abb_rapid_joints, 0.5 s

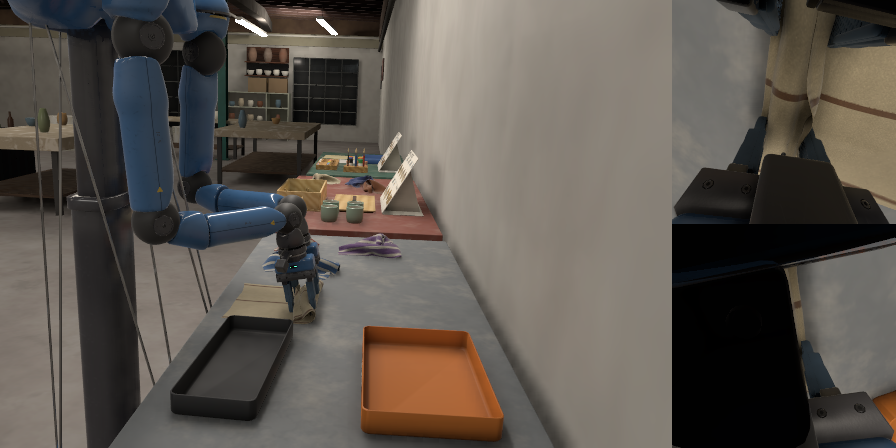R joints -39 -4 96 -7 -83 -50, 378 -5 823, 19 0 -98, 98 0 19, 44. L joints -23 -12 104 -5 -82 -67, 377 107 823, 19 1 -98, -98 1 -19, 44. Torso joints 768. Base. Camera 517 -1359 1342, -4 97 -22, 100 5 4
T_ROB_R: MoveAbsJ [-39.3,-3.9,95.9,-6.8,-83.5,-50.4], vmax, fine, tool0;
T_ROB_R: g_MoveTo 43.8;
T_ROB_L: MoveAbsJ [-23.3,-12.2,103.9,-4.6,-81.7,-66.8], vmax, fine, tool0;
T_ROB_L: g_MoveTo 43.9;
Set_torso [768.4];
Set_base [0.0,0.0,0.0];

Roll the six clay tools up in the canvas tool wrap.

T_ROB_R: MoveAbsJ [-41.7,-6.0,97.3,-10.3,-80.1,-47.5], vmax, fine, tool0;
T_ROB_R: g_MoveTo 34.9;
T_ROB_L: MoveAbsJ [-24.8,-15.1,105.6,-6.4,-76.9,-64.9], vmax, fine, tool0;
T_ROB_L: g_MoveTo 35.1;
Set_base [0.0,0.1,0.0];
